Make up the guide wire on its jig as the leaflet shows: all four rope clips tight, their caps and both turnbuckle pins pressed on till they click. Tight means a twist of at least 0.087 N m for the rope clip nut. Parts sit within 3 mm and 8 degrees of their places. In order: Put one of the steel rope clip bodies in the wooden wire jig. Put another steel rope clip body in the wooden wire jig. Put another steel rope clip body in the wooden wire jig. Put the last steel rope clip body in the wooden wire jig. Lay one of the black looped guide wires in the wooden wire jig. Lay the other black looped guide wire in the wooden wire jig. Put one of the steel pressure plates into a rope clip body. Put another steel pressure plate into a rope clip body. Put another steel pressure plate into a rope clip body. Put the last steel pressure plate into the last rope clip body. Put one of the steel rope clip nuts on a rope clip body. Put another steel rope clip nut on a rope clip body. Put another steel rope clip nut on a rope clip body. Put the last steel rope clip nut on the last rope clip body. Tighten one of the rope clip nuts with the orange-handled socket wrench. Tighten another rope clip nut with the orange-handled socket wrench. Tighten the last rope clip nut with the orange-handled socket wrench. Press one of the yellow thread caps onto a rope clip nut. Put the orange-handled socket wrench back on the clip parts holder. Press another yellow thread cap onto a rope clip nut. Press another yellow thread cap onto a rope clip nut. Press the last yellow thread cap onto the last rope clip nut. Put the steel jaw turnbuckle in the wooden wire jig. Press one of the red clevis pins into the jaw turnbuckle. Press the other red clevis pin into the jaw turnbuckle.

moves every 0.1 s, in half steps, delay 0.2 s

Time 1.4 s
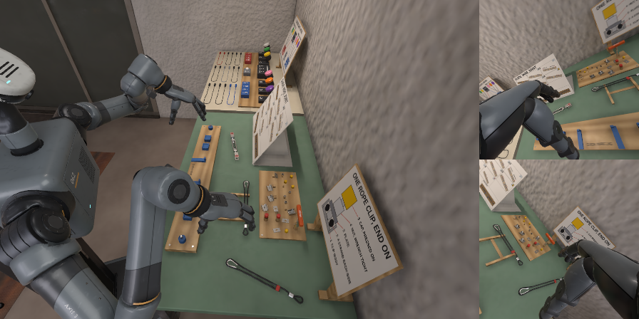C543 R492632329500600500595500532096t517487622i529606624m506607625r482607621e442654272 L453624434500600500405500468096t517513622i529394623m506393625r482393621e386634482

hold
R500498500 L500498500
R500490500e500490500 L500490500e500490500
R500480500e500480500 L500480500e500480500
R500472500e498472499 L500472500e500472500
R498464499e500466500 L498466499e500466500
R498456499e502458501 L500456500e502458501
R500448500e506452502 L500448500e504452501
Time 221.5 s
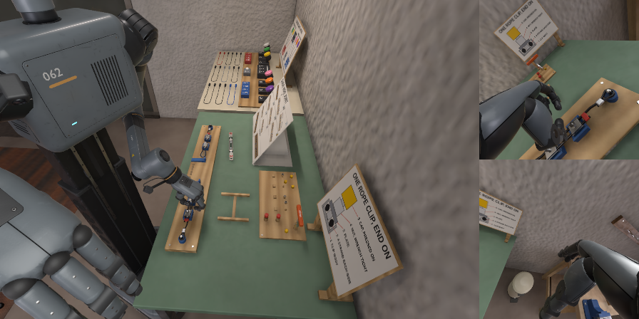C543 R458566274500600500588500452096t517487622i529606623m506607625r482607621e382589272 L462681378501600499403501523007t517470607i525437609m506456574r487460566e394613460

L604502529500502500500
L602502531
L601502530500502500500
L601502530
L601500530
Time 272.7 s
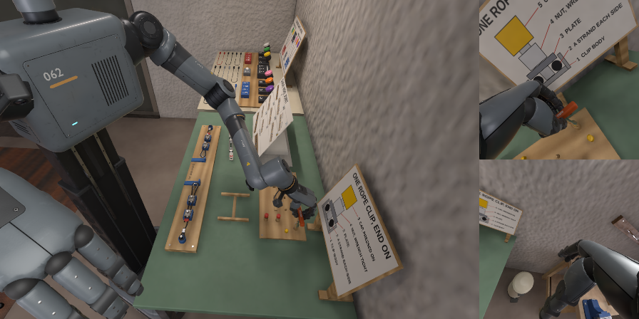C543 R458566274500600500588500452096t517487622i529606623m506607625r482607621e382589272 L554675365500600500400500507009t517464624i525439624m506440625r487460560e484602441

L497502501r500499498e454544476
L500500500500500500500e456540473
L498502499e455536467
Le454532464
Le455528460
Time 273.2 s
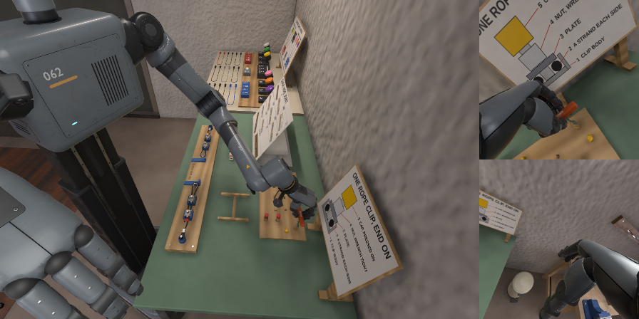C543 R458567274500600500588500452096t517487622i529606623m506607625r482607621e382589272 L555675364500600500400500507009t517464624i525439624m506440625r487458557e472613435

L497502501e456524458
L497498501e464516461
L499488502e484506484
L498474503e497502508
L488466518500502500500e490508525
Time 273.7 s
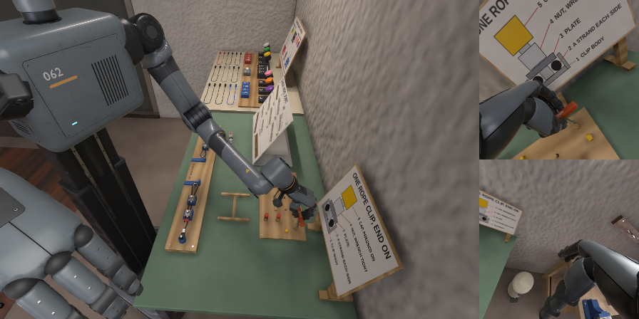C543 R458566273500600500588500452096t517487622i529606623m506607625r482607621e382589272 L554674365500600500400500506009t517465624i525439624m506440625r487458557e462618426

L474466535500506500500
L457474556502508501500e454522551
L445484571502510501500e439522562
L438490584500512500500
L436492587500514500500
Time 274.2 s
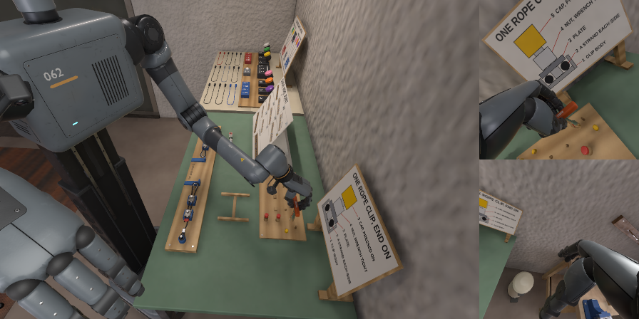C543 R459567274500600500588500452096t517487622i529606623m506607625r482607621e382589272 L548667374500600500401500511009t517465624i525439624m506440625r487458556e453622438

L437494590499514502500
L436496587501514503500
L434496586502514501500
L433494588500514500500
L435494589499514502500
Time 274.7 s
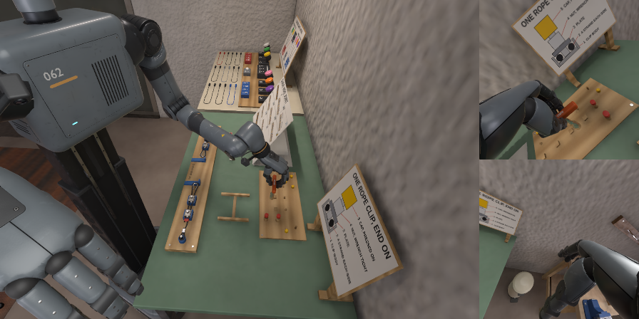C543 R459566274500600500588500452096t517487622i529606623m506607625r482607621e382589272 L532665395500600500402500522009t517465624i525439624m506440624r487458556e438622456

L436494587499514502500e434450583
L436494587499514502500e433440581
L436494587502514501500e433432573
L434494586502514501500e435422567
L434494586500514500500
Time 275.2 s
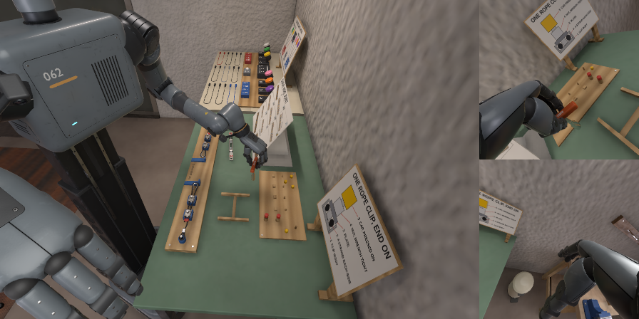C543 R458566274500600500588500452096t517487622i529606623m506607625r482607621e382589272 L515664419500600500406500535009t517465624i525439624m506440625r487458556e418610478

L435496589499514502500
L435496589499514502500
L437494586500514500500
L438494584502512501500
L450494570502510501500e454442503
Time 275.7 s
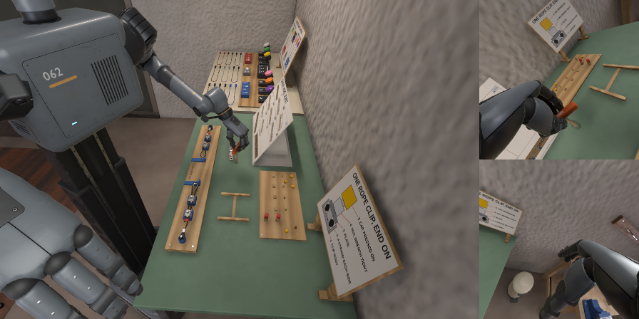C543 R458566274500600500588500452096t517487622i529606623m506607625r482607621e382589272 L495662445500600499412500548009t517465624i525439624m506440625r487458556e400580497

L461496558500508500500e419512455
L461496551500508500500e412544431
L452494557502512501500e421546420
L443494573501514503500e431542417
L439496579499514502500e449532429
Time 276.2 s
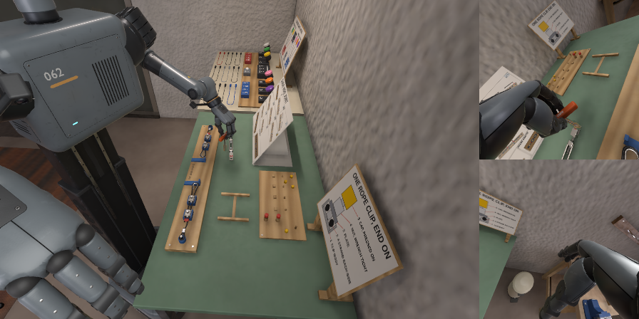C543 R458566274500600500588500452096t517487622i529606623m506607625r482607621e382589272 L483661462501600500417500556009t517465624i525439624m506440625r487458556e381578487

L441496581499514502500e467522446
L447496575500512500500e480522458
L454498565500510500500e490518472
L460502552499508502500e497506491
L466502542501508503500
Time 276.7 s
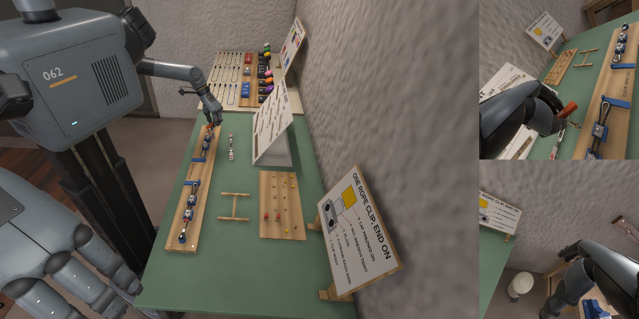C543 R458566274500600500588500452096t517487622i529606623m506607625r482607621e382589272 L468659483502600500425501566009t517465624i525439624m506440625r487458556e372585473

L475506534
L484510523
L492510512499502502500
hold
hold
